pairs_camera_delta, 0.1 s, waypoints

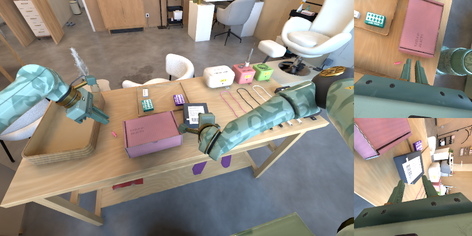R 97 16 602, -2 -25 97, -2 -97 -25, 46. L -268 4 551, 43 49 76, 30 71 -63, 12. Base. Head -15 47. Camera 578, 0 -68 -73

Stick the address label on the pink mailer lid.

R: position x=-2 y=+3 z=+21 | L: position x=+0 y=+0 z=+0 | base forward=+0 left=+1 turn_left=+0.0 | head pan=+0.9 tilt=+0.1
